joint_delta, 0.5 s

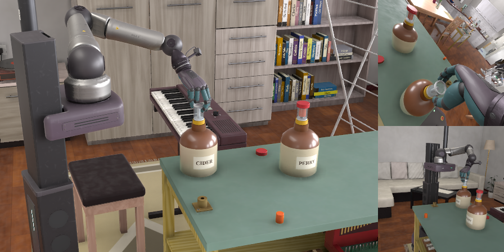R joints -72 79 -81 115 54 48 51, 465 -6 253, 1 -2 -100, 22 -98 3, 44, tips 15 17 124, 24 76 125, 6 76 125, -10 41 63, -21 39 57. Torso joints 845. Base. Camera -494 -1529 927, 48 79 -38, 86 -52 0

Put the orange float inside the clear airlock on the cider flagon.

R498487481501484511494499t500500500i500500500m500500500r500499503l500500503 B500500500
